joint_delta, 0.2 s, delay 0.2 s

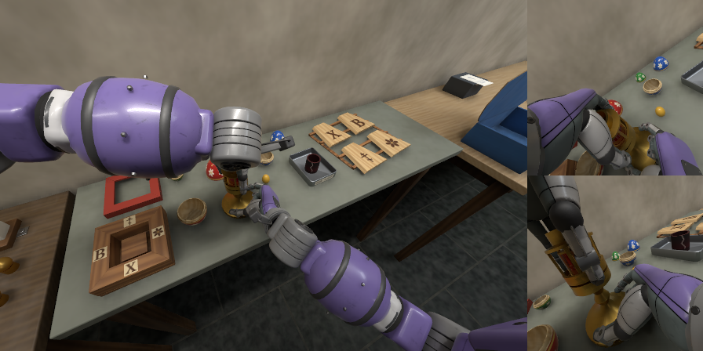R joints 31 23 -40 119 -16 -54 106, 486 -8 833, 43 68 -59, 85 -53 1, 49, tips 23 4 124, 18 90 125, 7 45 63, -10 43 56. L joints 120 19 -103 113 53 -91 113, 488 -2 930, 0 -1 -100, -96 -27 1, 63, tips 15 -8 124, 21 -86 126, 4 -86 125, -12 -86 121. Torso joints 416. Base. Head -10 49. Camera 167 -13 1294, 65 -11 -75, -17 -99 0

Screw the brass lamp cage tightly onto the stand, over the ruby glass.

R501497497486502498499485t492514500i498486500m500500500r500500500 L512361487302699338828499t500500500i500500500m500500500r500500500 B500500500
